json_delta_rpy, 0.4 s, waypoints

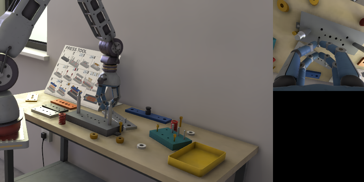R 723 129 894, 0 -1 -100, -74 67 -1, 3, tips 18 -9 147, 18 10 147, -18 6 146, -18 -6 146. Camera 324 -1136 1308, 37 89 -25, 93 -36 8

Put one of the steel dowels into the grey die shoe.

{"arm": {"position": {"x": -0.7, "y": 1.4, "z": -5.2}, "rotation": {"roll": 0.1, "pitch": -0.1, "yaw": 0.0}, "grip": 0.00, "thumb": {"thumb_x": 0.0, "thumb_y": 6.4, "thumb_z": -2.5}, "index": {"index_x": 0.0, "index_y": -9.3, "index_z": -3.7}, "middle": {"middle_x": 0.0, "middle_y": -5.9, "middle_z": -2.5}, "ring": {"ring_x": 0.0, "ring_y": 5.9, "ring_z": -2.5}}}
